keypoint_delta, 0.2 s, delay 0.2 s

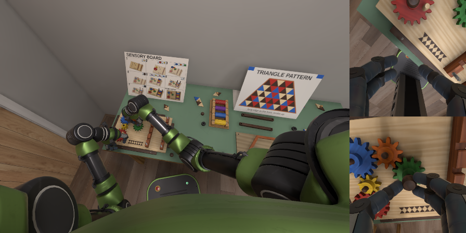R -239 759 377, 0 100 0, 99 0 -16, 13, tips 0 -15 145, 12 16 146, -12 14 146. L -295 713 228, 1 100 0, 87 0 50, 31, tips 0 25 145, 12 -23 146, -12 -24 147. Base. Camera 838, 0 87 48, 100 0 0

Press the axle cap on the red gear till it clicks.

R500514503513500490487500494t500507497i500492497m500496499 L500500500496500498504500502t500499500i500500500m500500500 B500500500
